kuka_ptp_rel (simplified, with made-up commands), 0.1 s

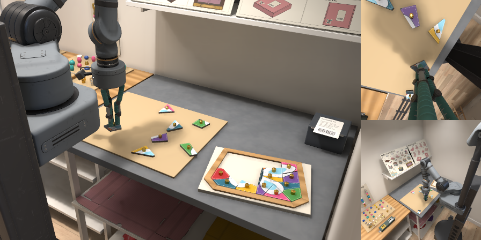R joints -52 57 45 145 2 -12 21, 376 105 84, 0 0 -100, -37 -93 0, 11. Torso joints 860. Base. Camera -350 -589 666, 74 45 -50, 52 -85 1

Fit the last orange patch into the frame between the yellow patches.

PTP_REL {A1 2.87, A2 2.37, A3 0.23, A4 -0.62, A5 1.53, A6 0.22, A7 1.74}
GRIP(0.0)
